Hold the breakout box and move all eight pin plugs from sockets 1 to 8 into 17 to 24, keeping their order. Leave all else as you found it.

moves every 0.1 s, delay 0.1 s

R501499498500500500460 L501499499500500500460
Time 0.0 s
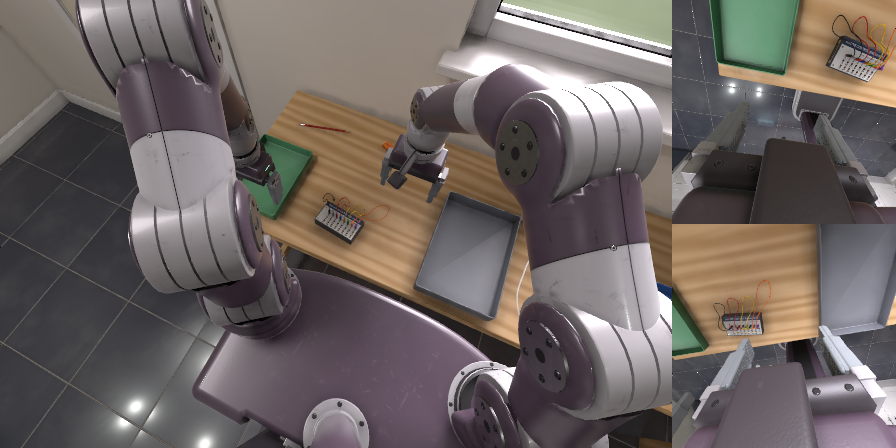C564 R536654347500600499590499457094e544552294 L452660350500600500591500458094e460543314

R500499498500495500460 L502499500503498501460
R499499498500488500460 L503500501508494501460
R498499497500481500460 L505500502514491501460
R497500497500476500460e499501500 L507500504518488501460e505495490
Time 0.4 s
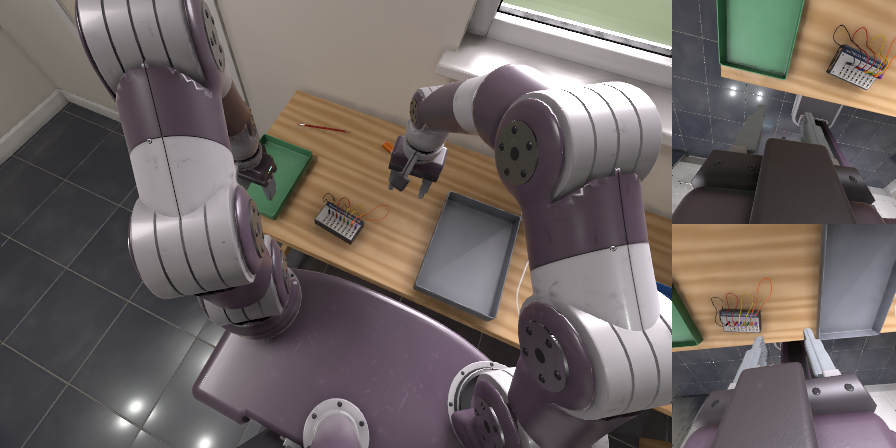C564 R535654346500600499595499469040e544552294 L453660351498600508593504463038e460543313

R496500497501473500500 L508501505520487500477e505498494
R496500497501471500500e499501498 L509501506521487499500e504500499
R497501497500471500500e498500500 L509501506521487497500e503502505
R497501498500472500500e499500501 L511500506521487495500e503506510
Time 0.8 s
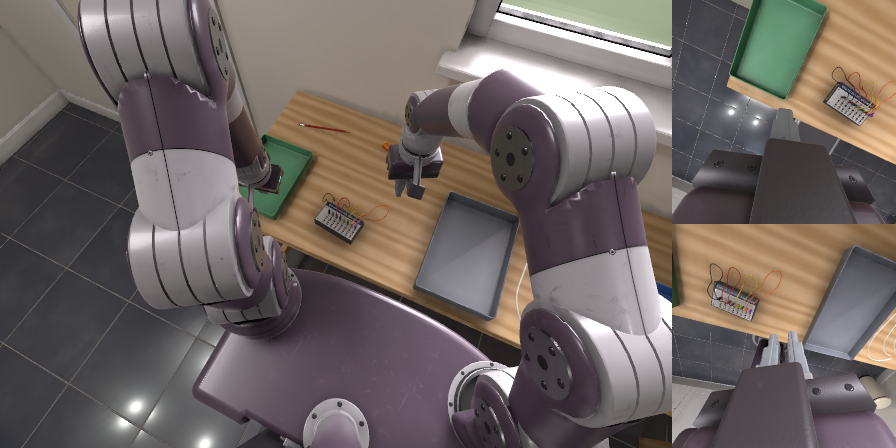C564 R534655346501600500599499510014e543552293 L456661354494593536598512484000e462542310

R497502497500472500500 L510501505521488493500e502512511
R497501497500471500500 L510502504520489491500
R497501497500471500500 L511502505520493489500e497523517
R497502497500472500500e497499501 L513502505520498487500e489529522
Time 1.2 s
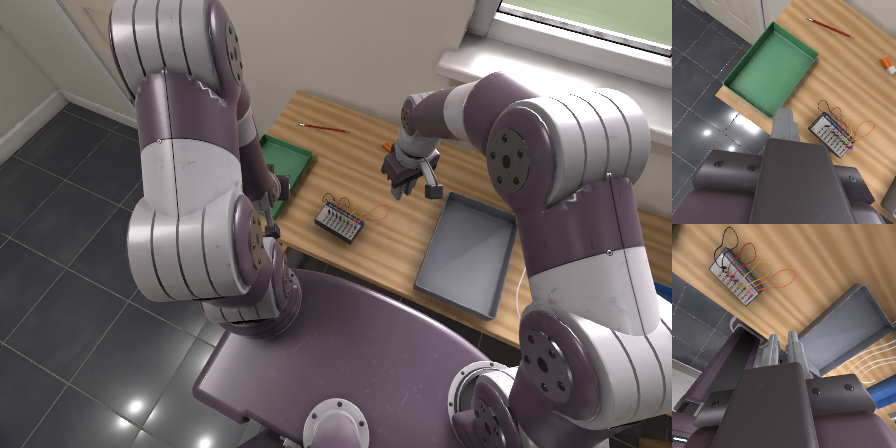C564 R532655345501600500586500551014e542553293 L460662357496579562600502504000e464547314

R497503497500472500500e498498502 L514504504518504484500e477533521
R497503498500472500500 L515504503515509483500
R497503498500472499500 L516504501512513482500
R497503497501471500500 L516504501509516482500
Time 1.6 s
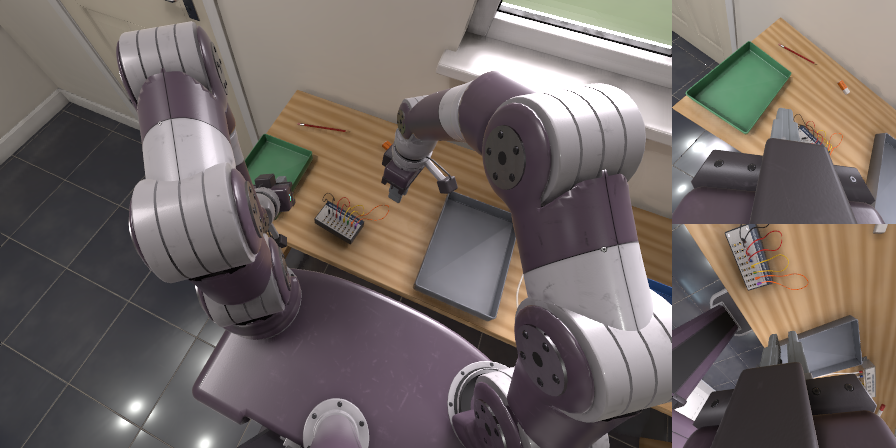C564 R531656344501600500557500582014e541552294 L466663359517561578598479495000e455559322

R497504497500471500500 L515504499506517482500
R497504497500472500500 L514504498503519483500
R498504498500472500500 L514505498500520484500
R498504497500471500500 L513506497498521485500
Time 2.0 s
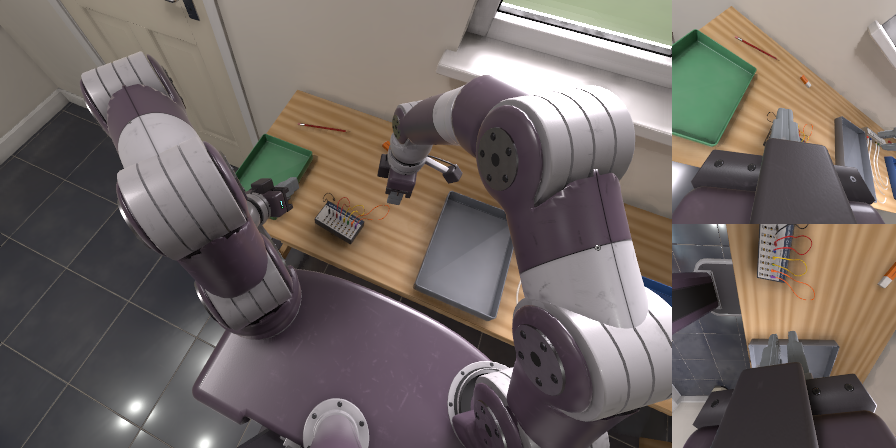C564 R529658344501600500517500599014e540553294 L473665359550547573585457469000e439570325

R498505497500471500500 L512507496496521486500
R498506497500472500500 L511508495494521488500
R498506498500472500500 L511508495492521490500
R498506498500471500500 L510508495491521491500
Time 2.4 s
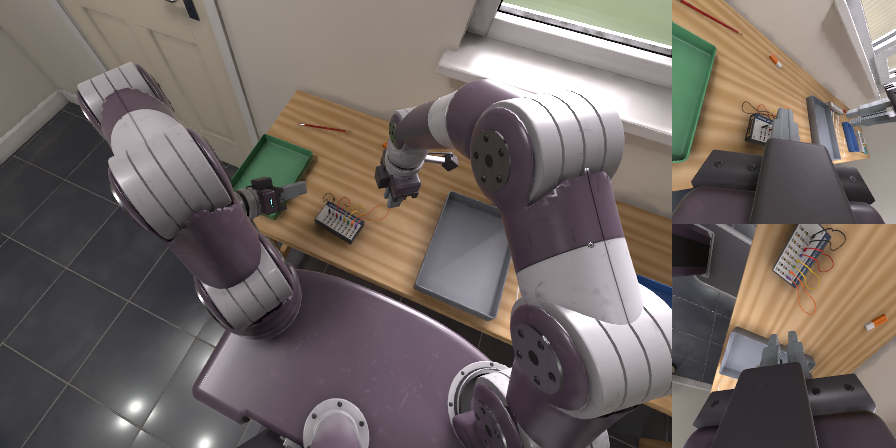C564 R528661343501600500474500597014e539554295 L478669358578538550562439450000e431577330

R499506498501471500500 L509508495490521493500
R499506498501472500500 L509509494489521494500
R498506498500472500500 L509510494488521496500
R498507498500472500500 L508510494487521498500
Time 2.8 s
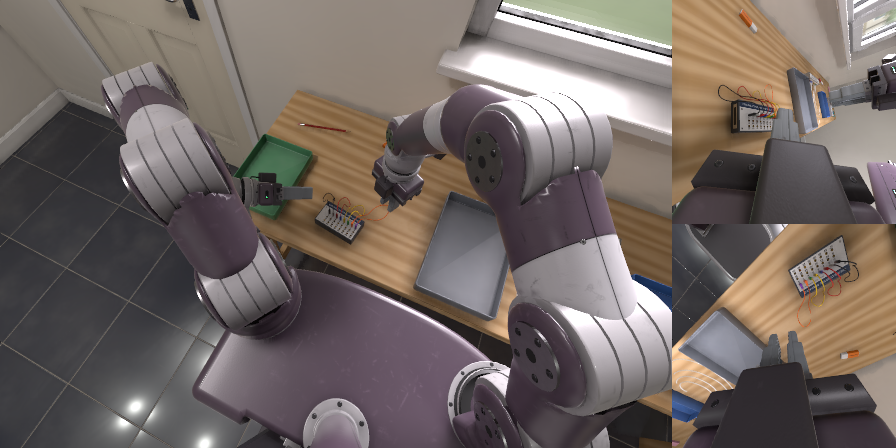C564 R527664343501600500436500577014e539556296 L482673356592535516538425446000e431584338

R498507498500472500500 L508511494486520500500
R499507497500471500500 L508512494486519501500
R499508497500471500500 L508514494485519503500
R499509498500472500500 L508515495484518505500
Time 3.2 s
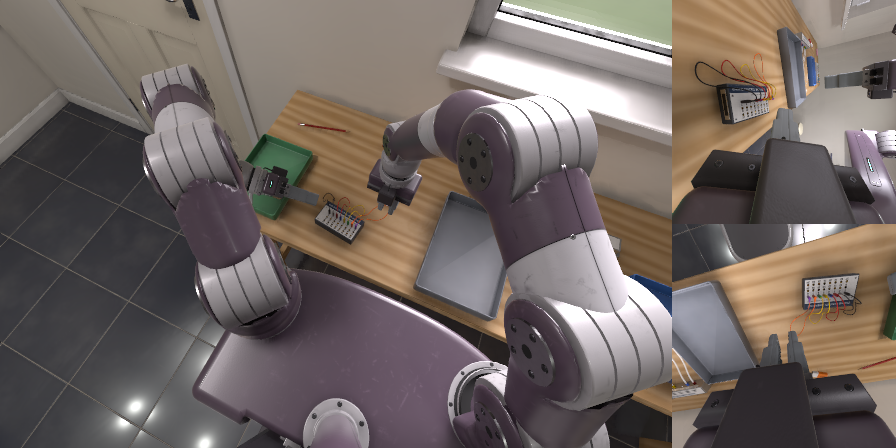C564 R526668342500600500409500542014e538558297 L485678354592534480522414454000e437592347

R499509498500472500500 L508518496483515507500
R500508498500472500500 L509522496482512509500
R500507499500476500500 L509521497484508508500
R500505499500483501500 L507517498489503507500
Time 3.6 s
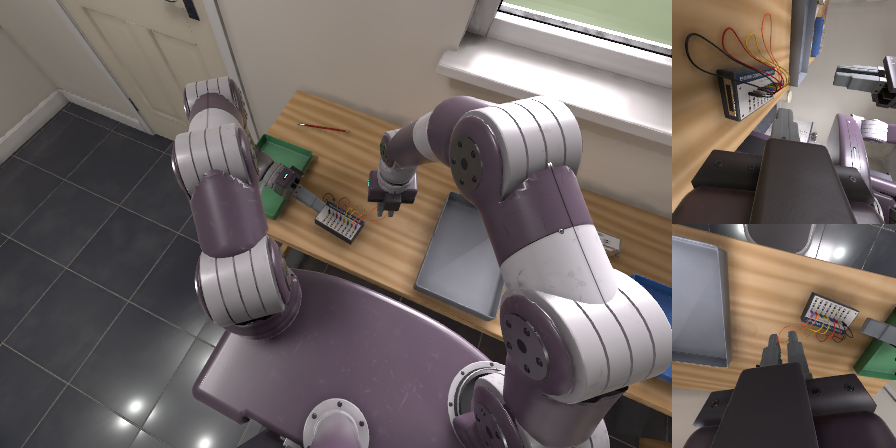C564 R526672342501600500400501501014e537560298 L488687353581534452524407474000e447603354

R500502498500490501500 L504511499494500504500
R500500498
hold
hold
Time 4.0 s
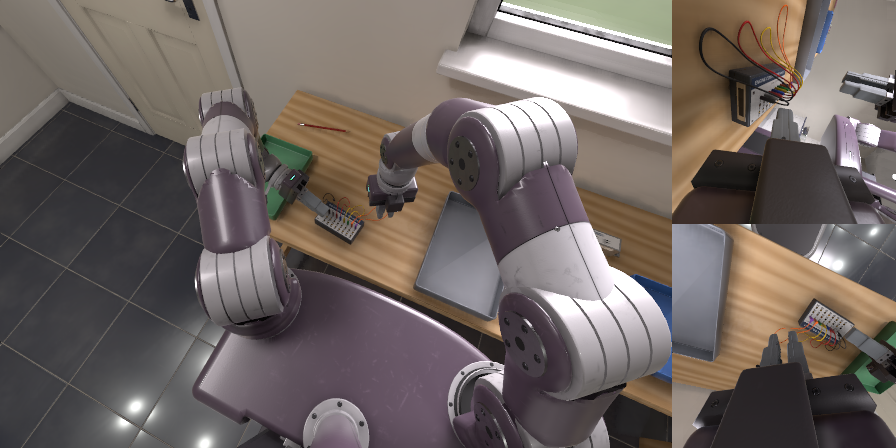C564 R526673342500600499401500489014e537561299 L489691353578534448528406481000e450609356

L501499499
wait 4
R501499498
R501498497 L501498498
hold
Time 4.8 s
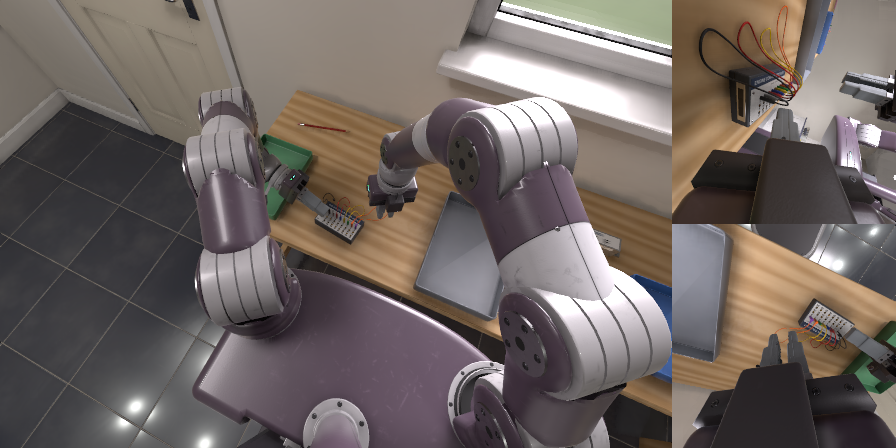C564 R526673341500600499401500489014e537561299 L489691353579534448528406481000e450609356

hold
hold
L501501497504500507500
L502503496508500514500
L502506496510501516500
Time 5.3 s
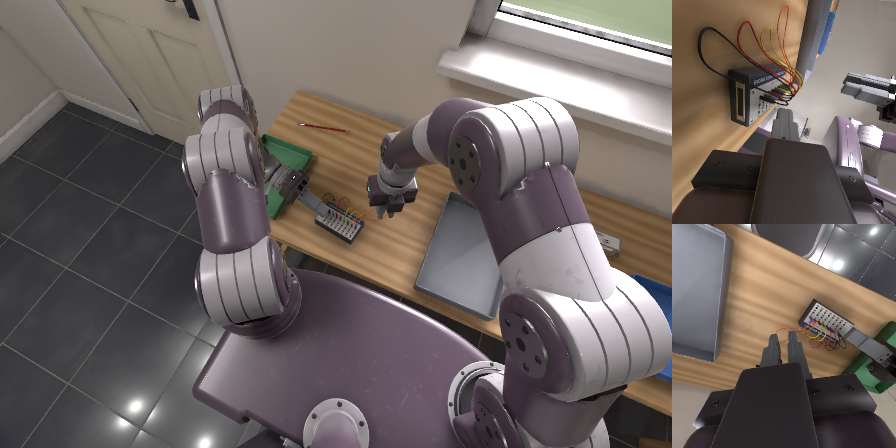C564 R526673341500600499401500489014e537561299 L490692352577538449532408479000e451606356

R501499498501500500500 L501510497510501516500
L501513498508500513500
L501514499506500509500
L500512498504500505500
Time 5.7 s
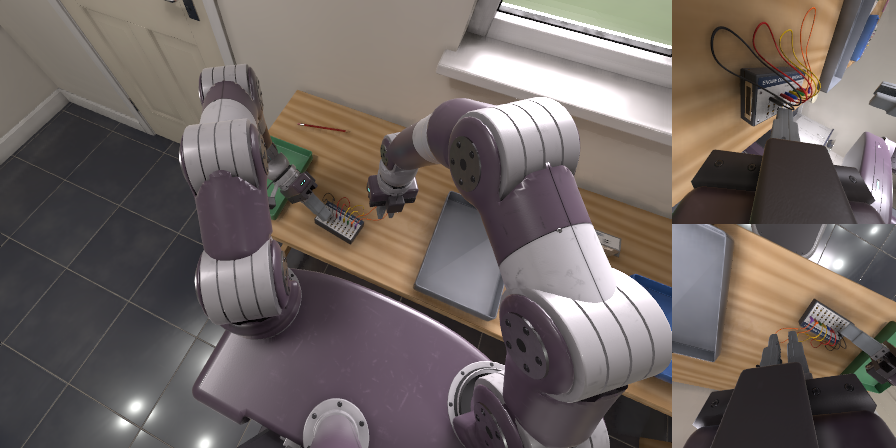C564 R526673341500600500401500489014e537561299 L490696352566560456551420467000e455596355

L501508497
L504504494498500498500
R499500499 L508504491496500494500
R494504497 L510504492494500491500
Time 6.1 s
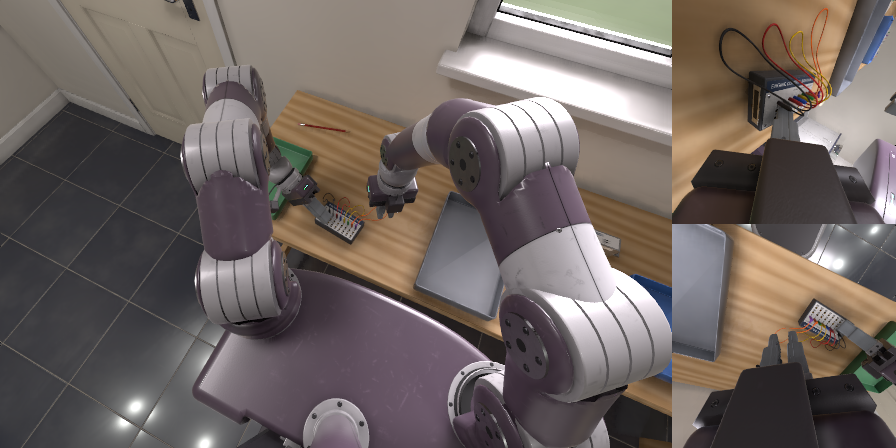C564 R526673342500600500401500489014e537561299 L491699351565563457552422466000e456598355

R488508495 L509504493492500489500
R487513494 L507504493491500488500
R489515494 L506504493492500489500
R491517494 L506504494494500492500
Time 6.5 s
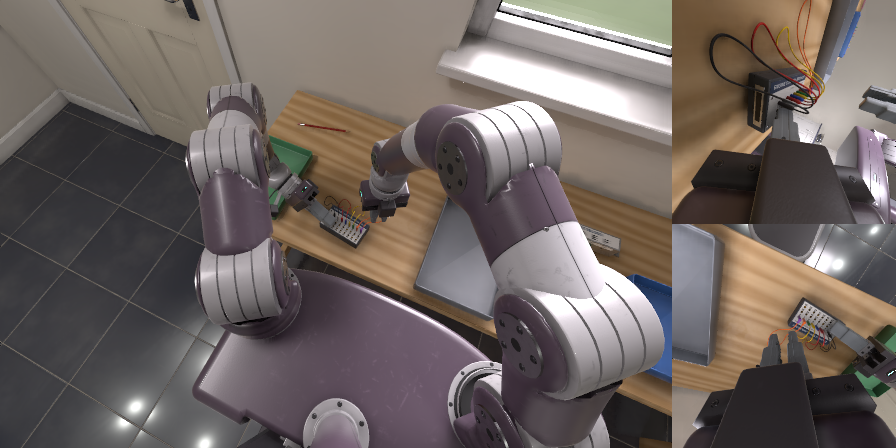C564 R521676340500600500401500489014e534563300 L494699349575545451537411475000e454608356

R492517495 L505503496496500496500
R494518496 L503500498498500499500
R494518497 L502494500
R494519496 L501487500498500502500
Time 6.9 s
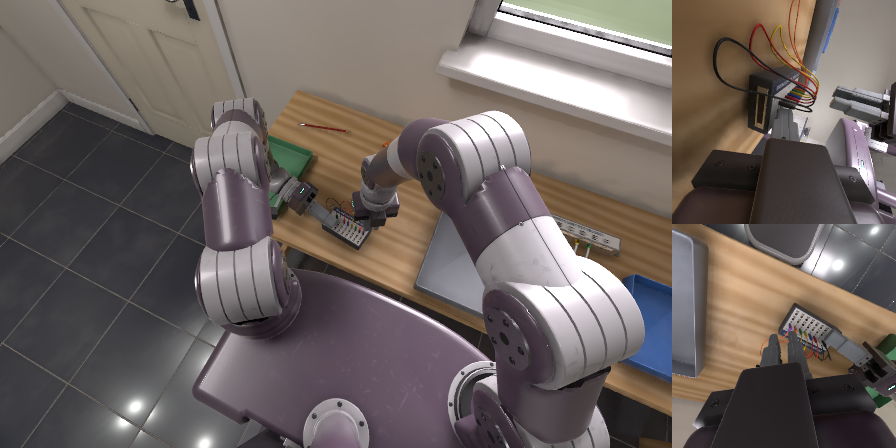C564 R518684338500600500401500489014e531569302 L495699348578534448528406481000e454614356

R495517496501500500500 L501483499497500503500
R497510496 L501488498498500502500
hold
L500498499
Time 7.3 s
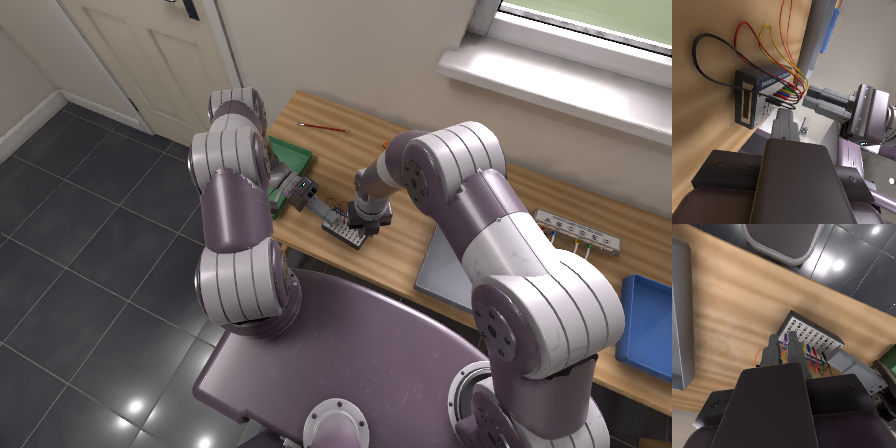C564 R516691337500600500401500489014e528574303 L495694348577535447531406484000e454609356

hold
hold
hold
R501503499500501500500 L501504498
R501508499 L502509498
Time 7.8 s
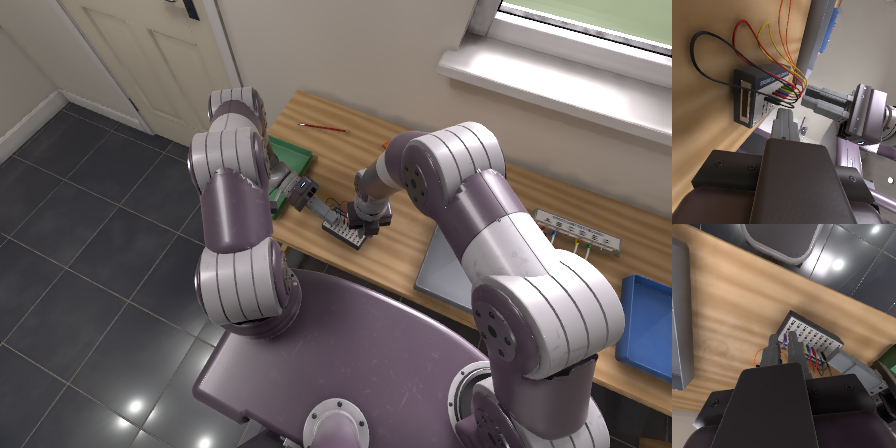C564 R516692337500600500401500489014e528574303 L495693348577534447531406484000e454609356

R501510500 L502511498
R500509499 L501511498
R500508499 L501510498
R500508499 L500508497
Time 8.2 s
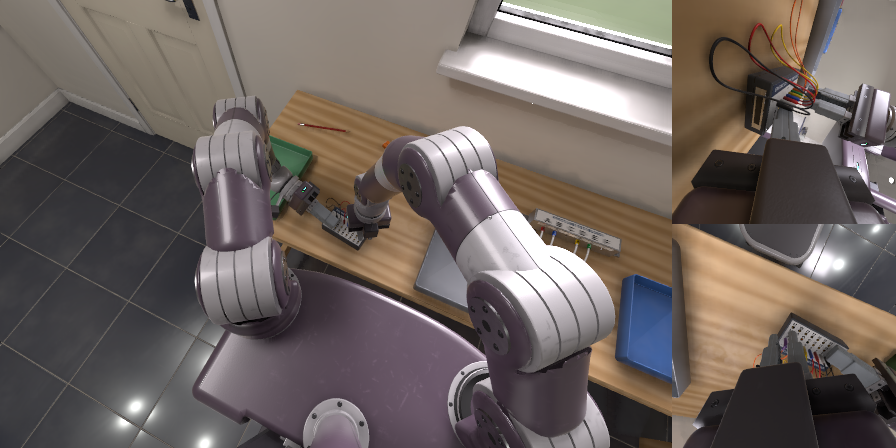C564 R516696337500600500401500490014e528577304 L496698347577534446531406485000e454614356

R501507501 L500507497
R500506502
R500503501
hold
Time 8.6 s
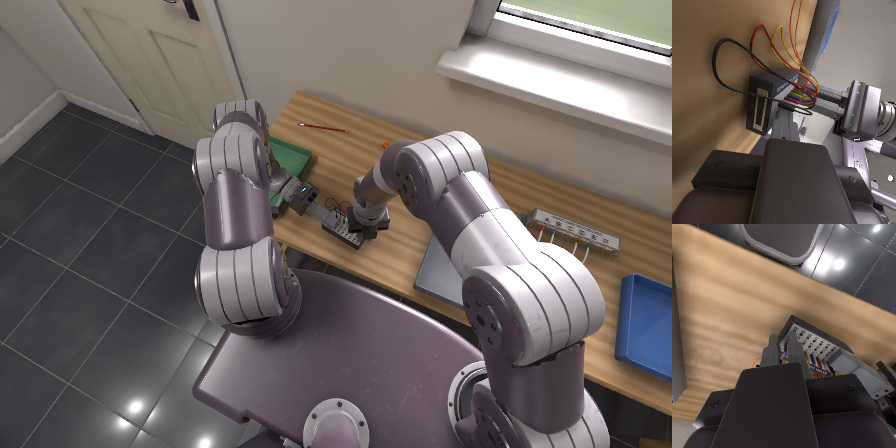C564 R515699338500600500401500490014e527581306 L495699348578532447529405485000e454616356

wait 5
R500499500
hold
hold
R500499500500500500486
hold
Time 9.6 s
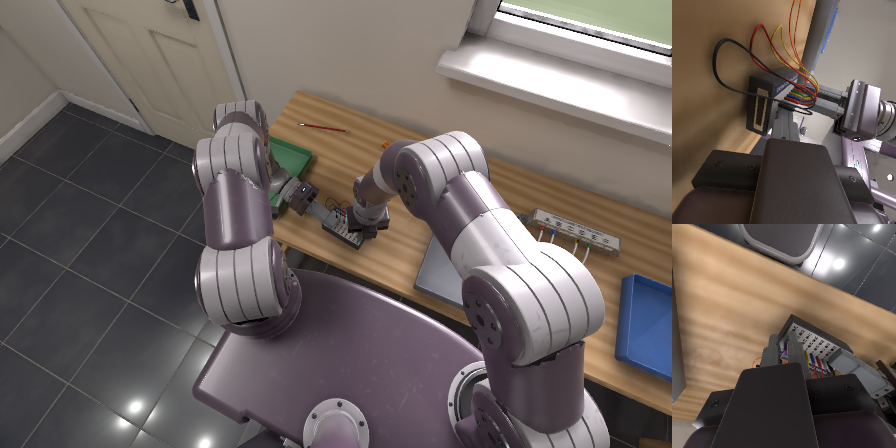C564 R515699338500600500401500490014e527581306 L495699348578532447528405485000e454616356

hold
hold
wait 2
R500496500
R500492500
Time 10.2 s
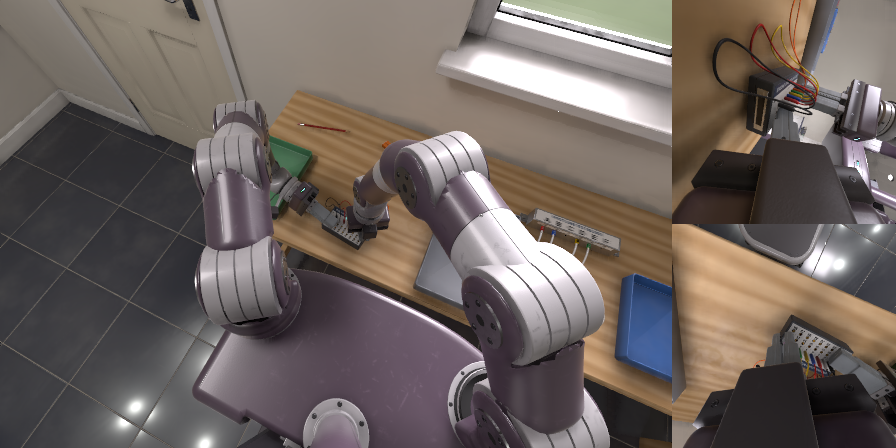C564 R515699338500600500401500490005e527581307 L495699348578532447528405485000e454616356

R500489500
R500489500500502500500
R499494498500514500500
R497498497500529500500
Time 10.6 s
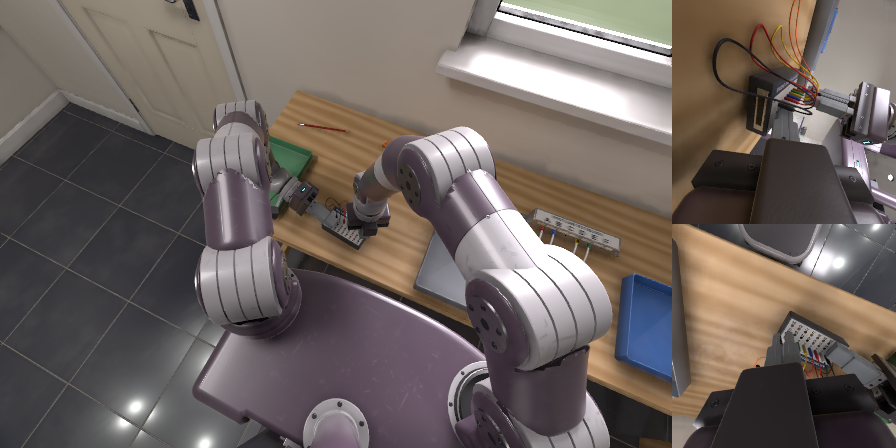C564 R515695339500600500400500494005e527578306 L495699348578532447528405485000e454616356

R494500496500542500500
R493500496499550501500
R493500497499554501500
R494500499500555500500
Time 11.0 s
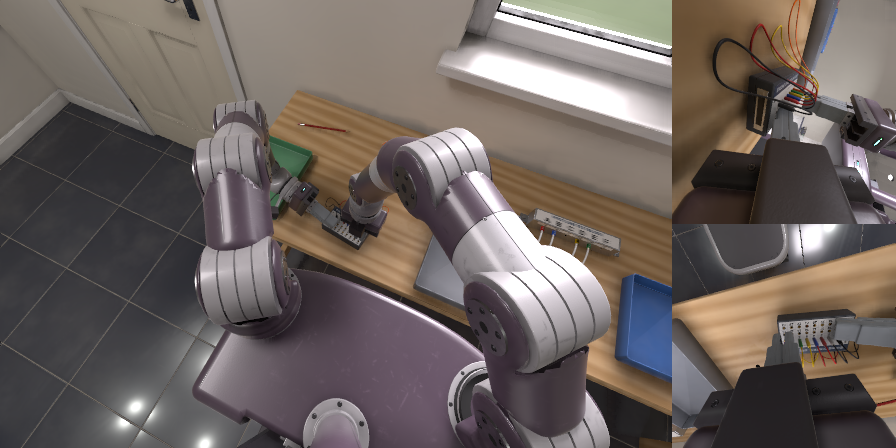C564 R513695337500600500417500556005e526577305 L495699348578532447528405485000e454616356

R495500499500555500500
R495501499500554500500
R496501500500553501500
R498501500500550501500 L501507497
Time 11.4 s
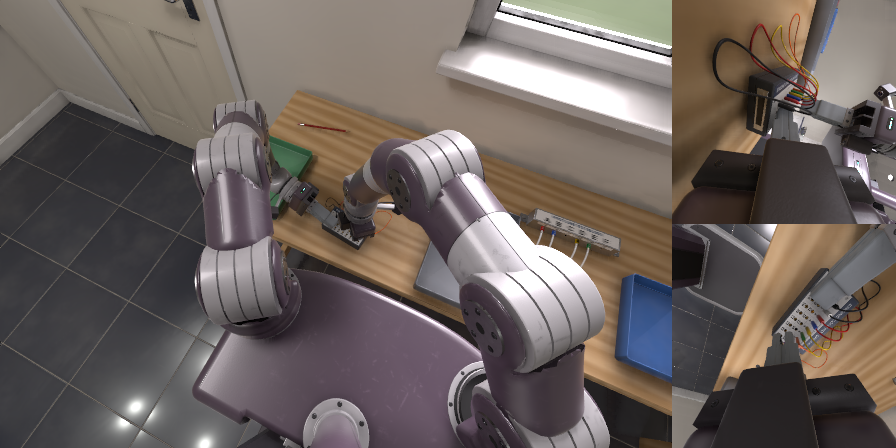C564 R510696337501600500484500599005e524578305 L495699348578532447528405485000e454616356

R499501500500543500500
R499500500499534500500
R500499500500522501500
R501499500500512500500
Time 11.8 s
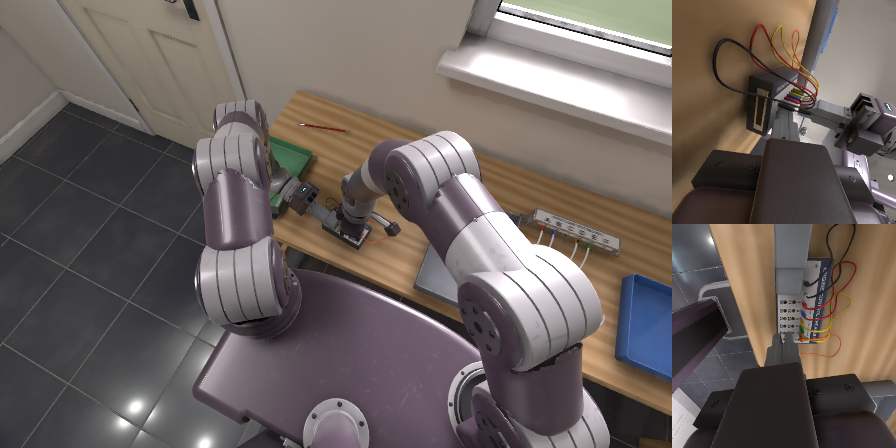C564 R509696337500600500542500591005e524579305 L495699348578532447528405485000e454616356

R501500499500505500500
hold
hold
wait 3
R501500499
